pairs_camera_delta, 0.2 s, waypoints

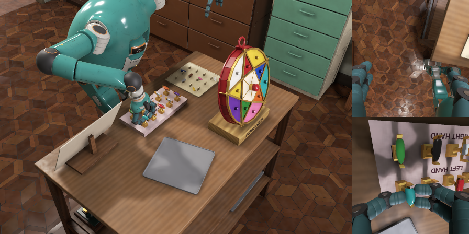R -124 7 1507, 15 57 81, 61 -70 38, 11, tips 0 -15 129, 12 14 130, -12 13 130. L 195 -565 1892, -1 73 68, -50 59 -64, 126, tips 0 75 145, 12 -74 147, -12 -74 147. Base. Camera 1090, 2 -73 -68

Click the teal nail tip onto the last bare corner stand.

R: position x=+0 y=+0 z=+0 grip=-4 thumb thumb_x=+0 thumb_y=+2 thumb_z=-1 index index_x=+0 index_y=-2 index_z=-1 middle middle_x=+0 middle_y=-2 middle_z=-1 | L: position x=+0 y=+0 z=-1 rotation rx=+0.3 ry=-0.3 rz=+0.3 | base forward=+0 left=+0 turn_left=+0.0
